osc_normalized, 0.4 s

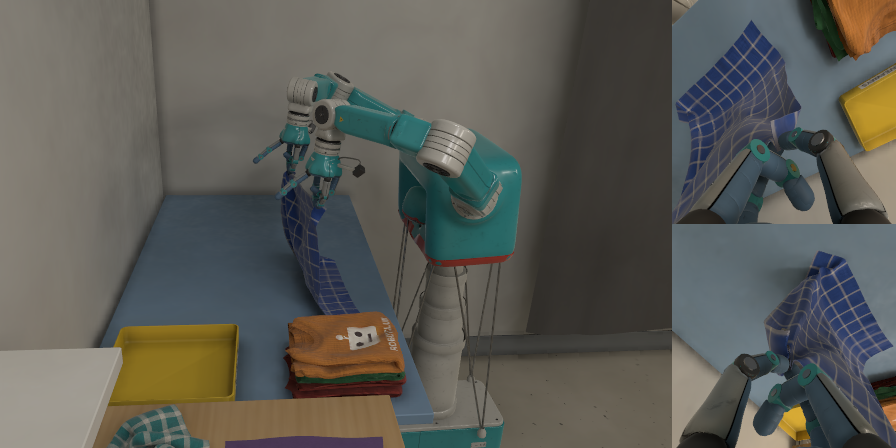R 486 -5 291, 14 2 -99, -18 98 0, 0, tips 0 -3 120, -17 0 79, 0 9 123, -98 0 106. L 439 278 292, 13 3 -99, -18 98 0, 0, tips 0 3 119, -17 0 79, 0 -9 123, -98 0 106. Base. Camera 592 1574 786, -14 -91 -38, -99 13 4

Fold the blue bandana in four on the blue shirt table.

[0.330, 0.060, -0.252, 0.017, -0.112, 0.001, 1.00, 0.000, 0.000, 0.000, 0.000, 0.000, 0.000, 0.000, 0.000, 0.000, 0.000, 0.000, 0.000, 0.326, 0.061, -0.255, 0.017, -0.120, -0.001, 1.00, 0.000, 0.000, 0.000, 0.000, 0.000, 0.000, 0.000, 0.000, 0.000, 0.000, 0.000, 0.000, 0.000, 0.000, 0.000]
